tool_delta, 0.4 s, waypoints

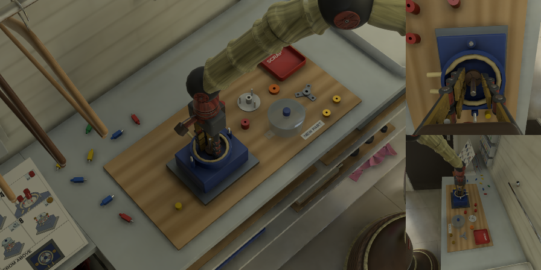R -74 1457 897, 0 100 0, 65 0 -76, 29. Camera 1563, -5 84 54, 100 7 0

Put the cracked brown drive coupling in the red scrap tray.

R501499434500500500492
